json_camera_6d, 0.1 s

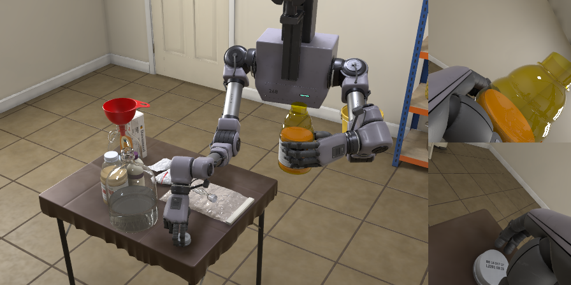R -103 304 1719, 1 86 50, -17 50 -85, 63, tips 15 8 125, 24 86 125, 5 86 125, -11 40 66, -27 38 59. L 215 -5 1419, -87 -12 48, 49 -42 77, 81, tips 14 7 124, 24 -91 127, 5 -87 128, -15 -89 122, -37 -91 108. Base. Camera 1146, -1 -87 -50
{"right": {"position": [-0.103, 0.304, 1.719], "rotation": [0.986, 0.071, -0.151, -0.166, 0.497, -0.852], "gripper": 0.063, "thumb": [0.015, 0.008, 0.125], "index": [0.024, 0.086, 0.125], "middle": [0.005, 0.086, 0.125], "ring": [-0.011, 0.040, 0.066], "little": [-0.027, 0.038, 0.059]}, "left": {"position": [0.215, -0.005, 1.419], "rotation": [-0.106, -0.900, -0.423, 0.487, -0.418, 0.767], "gripper": 0.081, "thumb": [0.014, 0.007, 0.124], "index": [0.024, -0.091, 0.127], "middle": [0.005, -0.087, 0.128], "ring": [-0.015, -0.089, 0.122], "little": [-0.037, -0.091, 0.108]}, "base": [0.000, 0.000, 0.000]}

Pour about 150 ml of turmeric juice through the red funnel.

{"right": {"position": [-0.103, 0.285, 1.707], "rotation": [0.986, 0.073, -0.150, -0.166, 0.490, -0.856], "gripper": 0.063, "thumb": [0.015, 0.008, 0.125], "index": [0.024, 0.086, 0.125], "middle": [0.005, 0.085, 0.125], "ring": [-0.011, 0.040, 0.066], "little": [-0.027, 0.038, 0.059]}, "left": {"position": [0.215, -0.006, 1.417], "rotation": [-0.108, -0.900, -0.422, 0.487, -0.418, 0.767], "gripper": 0.065, "thumb": [0.017, -0.028, 0.127], "index": [0.026, -0.076, 0.127], "middle": [0.006, -0.061, 0.122], "ring": [-0.015, -0.086, 0.122], "little": [-0.053, -0.088, 0.106]}, "base": [0.000, 0.000, 0.000]}
